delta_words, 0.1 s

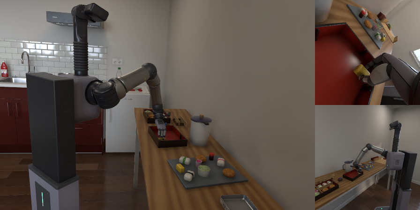R 61 523 1251, 0 100 0, 28 1 -96, 10, tips 12 23 104, 12 56 105, 5 36 59, -8 35 52. Base. Camera 557, 2 25 97, 100 -7 0

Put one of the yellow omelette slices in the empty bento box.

R down 3 away 1 tipaway 0 close 10t500504499i501497499m500500500r500500500 B500500500
